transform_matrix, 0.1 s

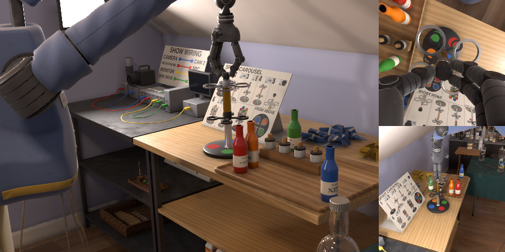R 754 209 312, -1 0 -100, -63 78 1, 23, tips 0 -23 176, 15 23 178, -15 23 178. Base. Camera 169 -1652 663, 22 94 -27, 97 -24 -6
matrix: -0.777 -0.629 -0.013 0.754 -0.630 0.777 0.001 0.209 0.010 0.009 -1.000 0.312; gripper: 0.023; thumb: 0.000 -0.023 0.176; index: 0.015 0.023 0.178; middle: -0.015 0.023 0.178
base: 0.000 0.000 0.000

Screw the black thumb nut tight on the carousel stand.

matrix: -0.974 -0.226 -0.012 0.752 -0.226 0.974 -0.003 0.209 0.013 -0.001 -1.000 0.312; gripper: 0.008; thumb: 0.000 -0.017 0.174; index: 0.015 0.016 0.176; middle: -0.015 0.015 0.176
